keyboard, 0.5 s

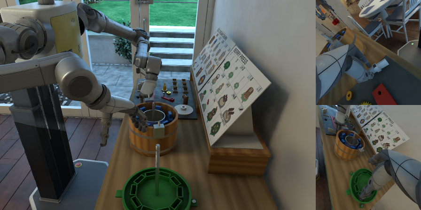R -100 406 542, 0 100 0, 78 0 63, 104, tips 9 -10 133, 25 112 135, 6 113 135, -11 113 131. L -57 609 1030, 0 100 0, 25 0 97, 9, tips 16 -33 134, 17 -68 135, 7 -47 81, -11 -43 71. Base. Camera 1463, 1 50 87, 100 -2 0

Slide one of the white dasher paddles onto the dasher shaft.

L> x8 thumb 1 -5 0 index 0 5 0
